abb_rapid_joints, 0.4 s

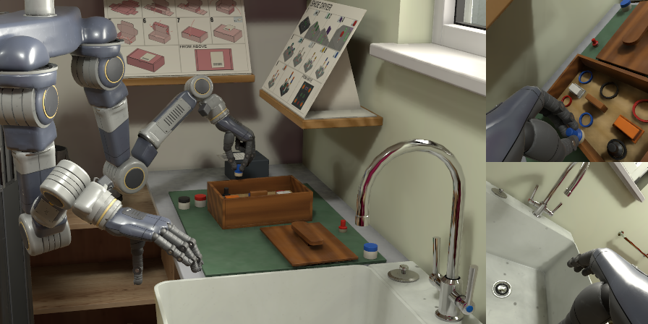R joints -87 12 138 130 36 -83 -47, 385 -327 991, 34 -1 -94, 94 1 34, 96, tips 15 -12 123, 21 106 124, 4 106 125, -13 107 122, -28 104 102. L joints 65 21 -17 109 30 -98 -30, 390 440 974, -1 0 -100, -100 -9 1, 3, tips 15 -35 124, 24 -54 125, 6 -53 125, -10 -41 58, -21 -40 52. Torso joints 647. Base. Camera 721 -1601 1557, -15 95 -27, 99 16 1
T_ROB_R: MoveAbsJ [-87.3,11.6,138.4,129.7,35.9,-82.8,-46.7], vmax, fine, tool0;
T_ROB_R: g_MoveTo 96.0;
T_ROB_R: Set_thumb [15.0,-12.0,123.1];
T_ROB_R: Set_index [21.1,105.7,124.2];
T_ROB_R: Set_middle [4.0,106.3,125.3];
T_ROB_R: Set_ring [-12.5,106.7,121.6];
T_ROB_R: Set_little [-28.1,104.4,102.2];
T_ROB_L: MoveAbsJ [64.9,21.0,-17.3,108.7,30.1,-97.9,-29.5], vmax, fine, tool0;
T_ROB_L: g_MoveTo 3.3;
T_ROB_L: Set_thumb [15.5,-35.1,123.9];
T_ROB_L: Set_index [23.9,-54.3,125.4];
T_ROB_L: Set_middle [6.4,-52.5,125.2];
T_ROB_L: Set_ring [-10.0,-40.5,57.5];
T_ROB_L: Set_little [-21.3,-40.3,52.0];
Set_torso [646.9];
Set_base [0.0,0.0,0.0];

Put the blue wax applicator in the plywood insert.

T_ROB_R: MoveAbsJ [-87.3,11.7,138.5,129.8,36.0,-82.9,-46.8], vmax, fine, tool0;
T_ROB_L: MoveAbsJ [60.4,24.0,-19.8,102.8,28.1,-92.3,-25.3], vmax, fine, tool0;
T_ROB_L: g_MoveTo 0.0;
T_ROB_L: Set_thumb [15.6,-47.1,120.1];
T_ROB_L: Set_index [21.9,-46.5,122.7];
T_ROB_L: Set_middle [6.1,-47.5,122.4];
T_ROB_L: Set_ring [-10.4,-40.9,57.3];
T_ROB_L: Set_little [-20.9,-40.5,51.8];
Set_base [0.1,0.1,0.0];
